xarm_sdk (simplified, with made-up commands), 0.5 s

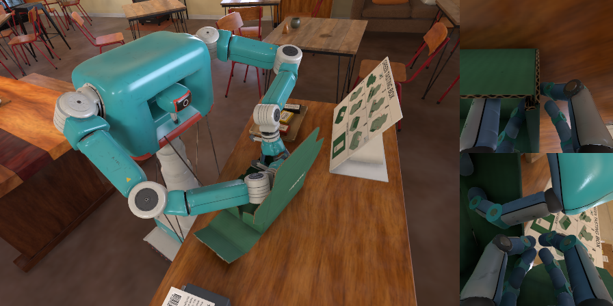R 523 109 92, 6 95 -32, 71 18 68, 10, tips 0 -10 122, 13 0 123, 0 13 123, -9 0 121. L 453 116 32, 21 -2 -98, -63 76 -15, 13, tips 0 12 121, 19 0 120, 0 -15 121, -24 0 121. Base. Camera 768 -484 719, -49 56 -67, 79 60 -8
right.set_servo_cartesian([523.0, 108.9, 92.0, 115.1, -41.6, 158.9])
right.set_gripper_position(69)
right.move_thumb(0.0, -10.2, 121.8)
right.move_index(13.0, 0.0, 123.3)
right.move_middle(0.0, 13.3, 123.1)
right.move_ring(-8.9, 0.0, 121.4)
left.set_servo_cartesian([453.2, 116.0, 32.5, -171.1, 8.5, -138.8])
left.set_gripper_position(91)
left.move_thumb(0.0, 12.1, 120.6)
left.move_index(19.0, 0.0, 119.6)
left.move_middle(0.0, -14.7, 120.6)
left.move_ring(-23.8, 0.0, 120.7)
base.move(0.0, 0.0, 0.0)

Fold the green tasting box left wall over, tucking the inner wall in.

right.set_servo_cartesian([522.5, 101.9, 71.5, 117.0, -41.9, 157.7])
right.set_gripper_position(196)
right.move_thumb(0.0, -29.3, 127.9)
right.move_index(13.8, 0.0, 123.7)
right.move_middle(0.0, 13.1, 123.8)
right.move_ring(-43.3, 0.0, 128.8)
left.set_servo_cartesian([454.2, 118.1, 28.3, -171.4, 8.3, -138.7])
left.set_gripper_position(0)
left.move_thumb(0.0, 10.8, 119.5)
left.move_index(19.2, 0.0, 119.6)
left.move_middle(0.0, -8.2, 117.8)
left.move_ring(-23.9, 0.0, 120.7)
